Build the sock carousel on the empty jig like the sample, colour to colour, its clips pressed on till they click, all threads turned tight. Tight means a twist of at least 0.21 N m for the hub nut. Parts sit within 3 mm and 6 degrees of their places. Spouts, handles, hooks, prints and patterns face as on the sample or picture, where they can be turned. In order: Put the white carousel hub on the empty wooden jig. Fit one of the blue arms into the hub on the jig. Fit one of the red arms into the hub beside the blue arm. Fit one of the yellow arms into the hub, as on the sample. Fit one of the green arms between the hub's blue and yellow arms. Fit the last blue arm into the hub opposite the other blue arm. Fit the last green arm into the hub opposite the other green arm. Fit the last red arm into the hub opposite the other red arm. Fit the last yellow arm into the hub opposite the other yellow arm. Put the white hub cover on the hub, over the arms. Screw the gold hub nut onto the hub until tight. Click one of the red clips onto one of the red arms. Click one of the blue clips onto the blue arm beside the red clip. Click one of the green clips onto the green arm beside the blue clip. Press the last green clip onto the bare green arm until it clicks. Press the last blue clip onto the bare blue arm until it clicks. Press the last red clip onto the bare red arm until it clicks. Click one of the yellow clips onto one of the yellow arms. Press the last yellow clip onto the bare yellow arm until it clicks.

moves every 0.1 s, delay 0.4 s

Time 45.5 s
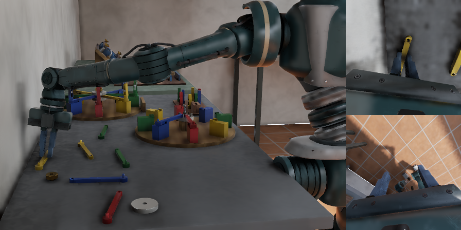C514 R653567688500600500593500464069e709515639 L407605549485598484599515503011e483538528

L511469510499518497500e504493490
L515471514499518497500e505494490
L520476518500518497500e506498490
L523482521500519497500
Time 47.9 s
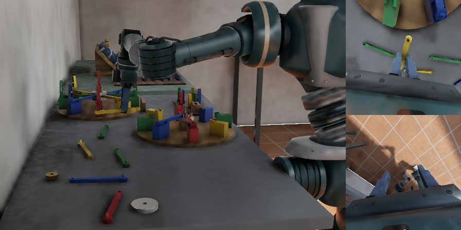C514 R653568688500600500593500464069e709515639 L460582595489599504517506402011e486533521

L528500525501519501500
L528500525501519501500
L528500526501519501500
L528500525501518501500
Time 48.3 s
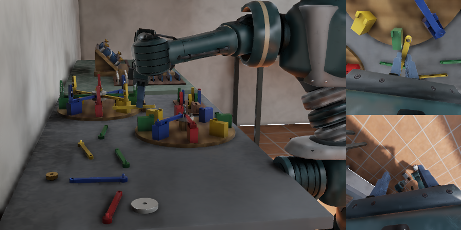C514 R653567688500600500593500464069e709515639 L474582607491599508486507401011e482531528

L527502524501518501500
L524504522501517502500
L516509515501512501500
L509512508501507501500
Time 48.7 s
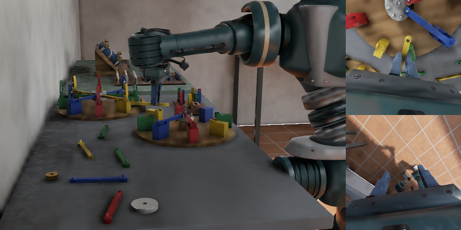C514 R653567688500600500593500464069e709515639 L485582617491599512460508409011e477527538

L503509503501503500500
hold
hold
hold
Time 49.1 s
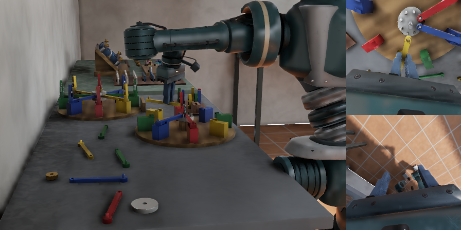C514 R653568688500600500593500464069e709515639 L494585625492599514442507419011e475525545

L500501500501501501500
L500502500
L501503500501501501500
L500505500
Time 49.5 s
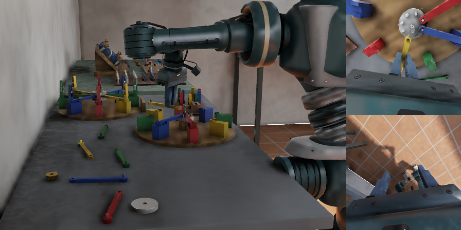C514 R653567688500600500593500464069e709515639 L495586625493599515440508420011e475525545

L500507500
L500508500
L500507500
L500506500
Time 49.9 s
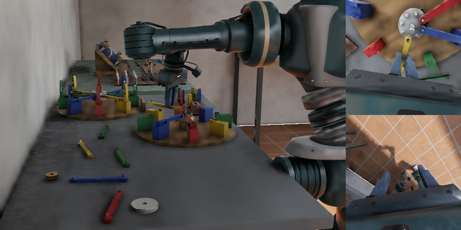C514 R653567688500600500593500464069e709515639 L495588625492598517439508421011e475525545

hold
L500501500
hold
hold
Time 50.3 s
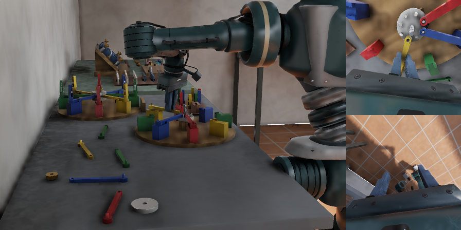C514 R653567688500600500593500464069e709515639 L495590625492598517439508421011e475525545

L500500500500500500510
hold
hold
hold
hold
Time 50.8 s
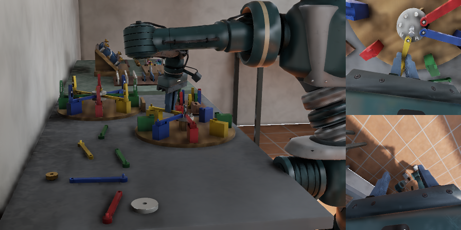C514 R653567688500600500593500464069e709515639 L495591625492598517439509421016e475525546

hold
L498490499499502500500e501503497
L494481498499505500500e502504494
L481480496497510501500e503506491
L466484493496515501505
L455491491495518501500
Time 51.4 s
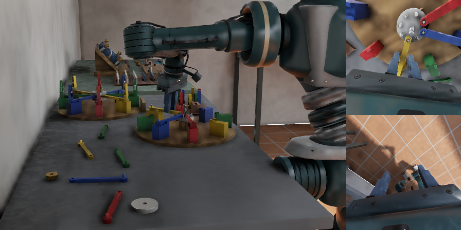C514 R653567688500600500593500464069e709515639 L495590625492598516438508422021e475525545

L452497490495519501500
L451500490495519500500
L451501490495520500500
L452502490495520500500e499500503
